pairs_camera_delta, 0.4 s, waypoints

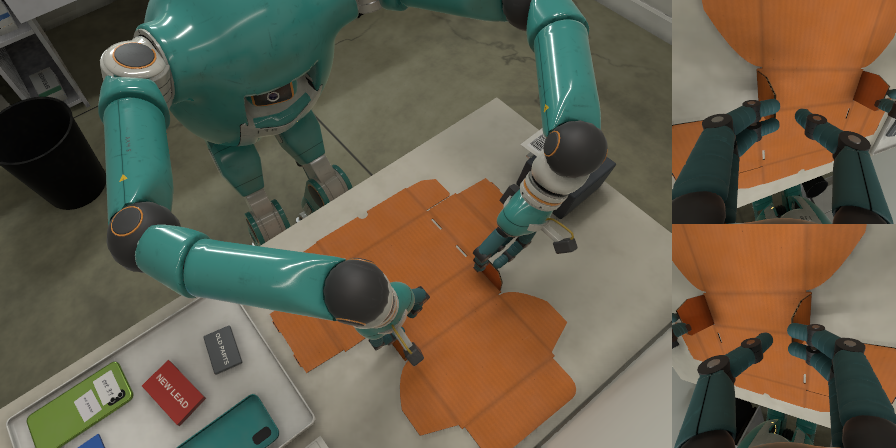R 99 148 738, 33 31 89, -76 64 6, 15, tips 0 -21 146, 12 12 144, -12 12 144. L 250 58 782, -24 65 72, -80 29 -53, 16, tips 0 21 146, 12 -12 144, -12 -12 144. Base. Camera 794, -5 -51 -86

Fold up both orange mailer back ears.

R: position x=+39 y=-7 z=+34 rotation rx=+5.4 ry=+6.8 rz=-3.9 grip=+6 thumb thumb_x=+0 thumb_y=+0 thumb_z=+0 index index_x=+0 index_y=+6 index_z=+3 middle middle_x=+0 middle_y=+6 middle_z=+3 | L: position x=-35 y=+35 z=+12 rotation rx=-4.9 ry=-6.4 rz=+4.2 grip=+6 thumb thumb_x=+0 thumb_y=+0 thumb_z=+0 index index_x=+0 index_y=-5 index_z=+3 middle middle_x=+0 middle_y=-6 middle_z=+4 | base forward=+0 left=+0 turn_left=+0.0
